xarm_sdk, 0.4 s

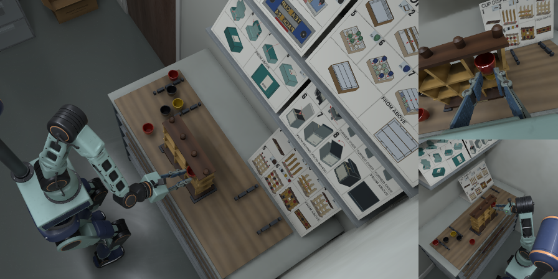R 454 -239 214, 87 -1 -50, -1 -100 0, 30. Base. Camera 151 -699 1744, 28 32 -90, 84 -54 7
arm.set_servo_cartesian([453.6, -238.7, 214.4, 179.7, -59.9, -0.3])
arm.set_gripper_position(184)
base.move(0.0, 0.0, 0.0)

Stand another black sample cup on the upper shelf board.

arm.set_servo_cartesian([479.6, -238.7, 214.0, 179.7, -59.8, -0.3])
